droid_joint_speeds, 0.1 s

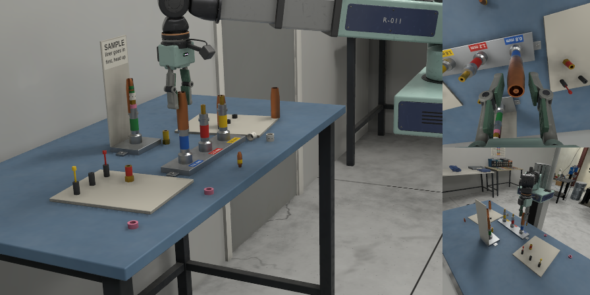R joints -33 98 109 109 0 -98 43, 614 365 1006, 0 0 -100, 17 99 0, 38. Torso joints 651. Camera -205 1782 1388, 43 -85 -29, -90 -44 -5

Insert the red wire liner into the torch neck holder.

[0.00, 0.19, 0.015, 0.016, 0.00, -0.19, 0.00, 0.60, 0.000]
